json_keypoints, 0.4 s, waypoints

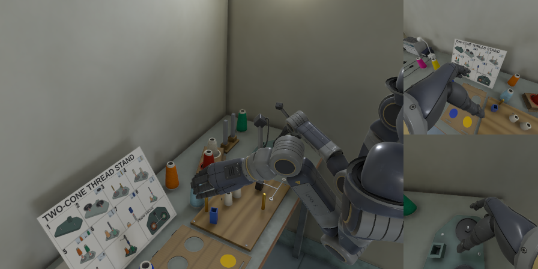R 492 -531 59, 50 -13 -86, -25 -97 0, 96, tips 15 -12 123, 23 102 125, 6 106 125, -10 40 66, -22 38 59. L 452 119 291, 44 -41 -80, -73 -69 -4, 96, tips 15 12 123, 21 -106 124, 4 -106 125, -13 -107 122, -28 -104 102. Base. Camera 100 726 865, 47 -71 -53, -84 -54 -2
{"right": {"points": [431.3, -515.8, 161.3, 506.1, -474.7, 58.9, 477.3, -587.1, 58.5], "thumb": [15.0, -12.3, 123.0], "index": [23.5, 102.2, 125.4], "middle": [5.8, 105.6, 125.2], "ring": [-10.0, 40.2, 66.2], "little": [-21.6, 38.4, 59.0]}, "left": {"points": [399.6, 168.5, 387.3, 409.9, 79.0, 289.0, 494.2, 158.6, 293.9], "thumb": [15.0, 12.0, 123.1], "index": [21.1, -105.6, 124.2], "middle": [4.0, -106.2, 125.3], "ring": [-12.6, -106.9, 121.5], "little": [-28.2, -104.4, 102.2]}, "base": [0.0, 0.0, 0.000]}

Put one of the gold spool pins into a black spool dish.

{"right": {"points": [439.8, -495.8, 186.2, 497.6, -451.3, 80.9, 497.8, -540.6, 81.2], "thumb": [15.2, 6.1, 124.2], "index": [23.2, 91.0, 124.9], "middle": [6.3, 86.0, 125.1], "ring": [-10.1, 40.0, 66.0], "little": [-21.3, 38.4, 58.8]}, "left": {"points": [399.5, 168.6, 387.2, 409.9, 79.0, 289.0, 494.2, 158.6, 293.9]}}
